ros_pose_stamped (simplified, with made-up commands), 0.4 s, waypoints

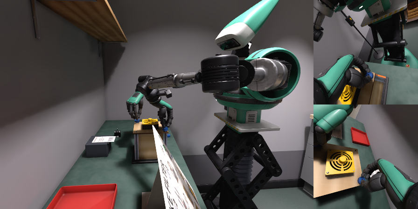R 519 -99 194, -2 -3 -100, 59 81 -3, 8, tips 16 36 124, 24 58 126, 7 59 125, -10 40 66, -21 39 60. L 377 37 188, 0 0 -100, 73 68 0, 8, tips 16 -35 124, 24 -57 125, 7 -58 125, -10 -40 66, -21 -39 60. Base. Camera 473 798 450, -7 -98 -21, -100 7 0
right_pose: {position: {x: 0.5190, y: -0.0990, z: 0.1941}, orientation: {x: -0.310, y: -0.950, z: 0.015, w: 0.004}}
right_gripper: {position: 0.0078}
right_thumb: {thumb_x: 0.0155, thumb_y: 0.0359, thumb_z: 0.1241}
right_index: {index_x: 0.0241, index_y: 0.0584, index_z: 0.1257}
right_middle: {middle_x: 0.0066, middle_y: 0.0591, middle_z: 0.1254}
right_ring: {ring_x: -0.0096, ring_y: 0.0401, ring_z: 0.0659}
right_little: {little_x: -0.0212, little_y: 0.0390, little_z: 0.0595}
left_pose: {position: {x: 0.3772, y: 0.0372, z: 0.1885}, orientation: {x: -0.401, y: -0.916, z: -0.002, w: 0.000}}
left_gripper: {position: 0.0076}
left_thumb: {thumb_x: 0.0155, thumb_y: -0.0350, thumb_z: 0.1240}
left_index: {index_x: 0.0238, index_y: -0.0574, index_z: 0.1247}
left_middle: {middle_x: 0.0066, middle_y: -0.0578, middle_z: 0.1248}
left_ring: {ring_x: -0.0097, ring_y: -0.0399, ring_z: 0.0661}
left_little: {little_x: -0.0215, little_y: -0.0393, little_z: 0.0597}
base: {forward: 0.0000, left: 0.0000, turn_left: 0.000}

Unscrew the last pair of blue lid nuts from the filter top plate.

right_pose: {position: {x: 0.5223, y: -0.0985, z: 0.1945}, orientation: {x: -0.659, y: -0.752, z: 0.012, w: 0.002}}
right_gripper: {position: 0.0083}
right_thumb: {thumb_x: 0.0156, thumb_y: 0.0357, thumb_z: 0.1241}
right_index: {index_x: 0.0240, index_y: 0.0582, index_z: 0.1253}
right_middle: {middle_x: 0.0064, middle_y: 0.0593, middle_z: 0.1255}
right_ring: {ring_x: -0.0097, ring_y: 0.0402, ring_z: 0.0655}
right_little: {little_x: -0.0209, little_y: 0.0391, little_z: 0.0593}
left_pose: {position: {x: 0.3795, y: 0.0381, z: 0.1785}, orientation: {x: -0.005, y: -1.000, z: -0.003, w: -0.001}}
left_gripper: {position: 0.0092}
left_thumb: {thumb_x: 0.0155, thumb_y: -0.0353, thumb_z: 0.1239}
left_index: {index_x: 0.0237, index_y: -0.0604, index_z: 0.1265}
left_middle: {middle_x: 0.0058, middle_y: -0.0591, middle_z: 0.1266}
left_ring: {ring_x: -0.0097, ring_y: -0.0399, ring_z: 0.0660}
left_little: {little_x: -0.0215, little_y: -0.0393, little_z: 0.0594}
base: {forward: 0.0000, left: -0.0001, turn_left: 0.000}
